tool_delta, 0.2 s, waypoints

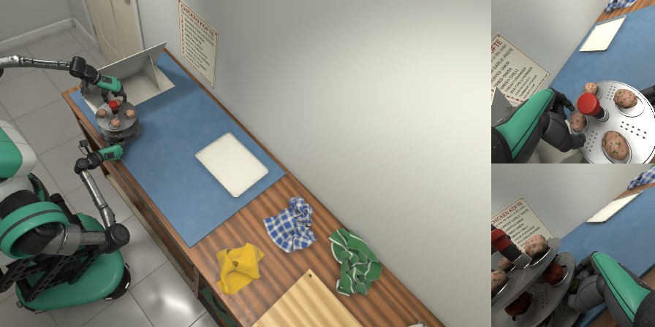R -409 1300 873, 0 33 94, 100 -1 0, 20, tips 15 22 124, 15 69 126, 6 43 70, -10 41 62, -21 39 57. L -420 1182 986, 0 100 0, -97 0 -24, 33, tips 15 -13 124, 15 -78 125, 6 -44 74, -10 -40 66, -22 -39 59. Base. Camera 1354, 11 85 51, 99 -13 0

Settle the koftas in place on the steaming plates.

R500500500500500500485t500504500i500495499m500500499r500500500l500500500 L500501508500500500499t500500500i500499500m500500500r500500500l501500500 B500500500
